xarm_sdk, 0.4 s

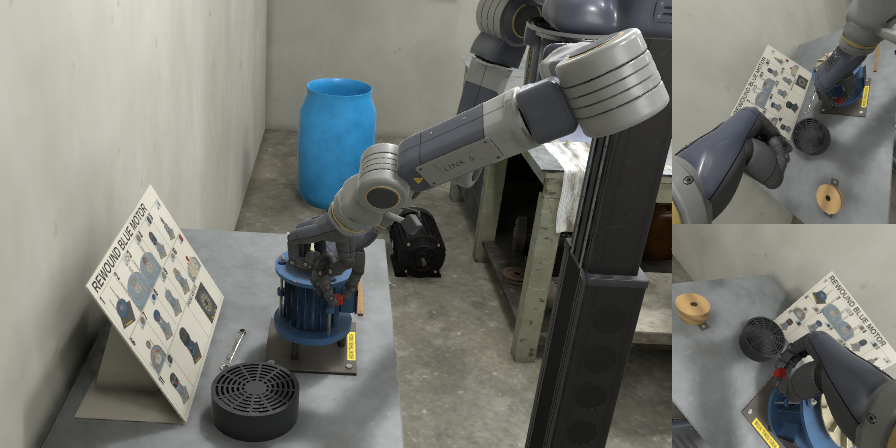R 382 126 199, 0 0 -100, 93 36 0, 9, tips 15 34 124, 24 58 125, 5 58 125, -10 43 56, -22 42 51. L 409 294 324, 0 0 -100, -71 71 -1, 0, tips 21 -44 80, 17 -48 125, 6 -44 74, -10 -40 66, -22 -39 59. Base. Camera 406 1308 898, -1 -90 -43, -100 -2 5
right.set_servo_cartesian([382.2, 125.7, 199.3, -179.8, -0.2, 110.9])
right.set_gripper_position(80)
right.move_thumb(15.4, 33.9, 123.8)
right.move_index(23.5, 58.1, 125.2)
right.move_middle(5.5, 57.8, 125.4)
right.move_ring(-9.7, 43.0, 55.8)
right.move_little(-22.0, 41.9, 50.9)
left.set_servo_cartesian([408.7, 294.1, 324.1, -179.7, 0.0, -135.1])
left.set_gripper_position(0)
left.move_thumb(21.3, -44.3, 80.4)
left.move_index(17.5, -48.1, 124.7)
left.move_middle(6.3, -43.9, 74.4)
left.move_ring(-9.8, -40.3, 66.5)
left.move_little(-21.8, -38.7, 59.3)
base.move(0.0, 0.0, 0.0)

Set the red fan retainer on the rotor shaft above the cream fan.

right.set_servo_cartesian([405.5, 64.4, 262.4, -179.8, -0.2, 108.2])
right.set_gripper_position(0)
right.move_thumb(16.4, 49.5, 118.3)
right.move_index(21.9, 50.1, 122.3)
right.move_middle(5.4, 49.3, 121.5)
right.move_ring(-9.8, 43.2, 55.6)
right.move_little(-21.7, 42.0, 51.0)
left.set_servo_cartesian([408.5, 294.0, 324.2, -179.7, 0.0, -135.1])
left.move_thumb(21.3, -44.2, 80.6)
left.move_index(17.5, -48.3, 124.9)
left.move_middle(6.2, -43.6, 74.6)
left.move_ring(-9.9, -40.0, 67.0)
left.move_little(-21.8, -38.7, 60.0)
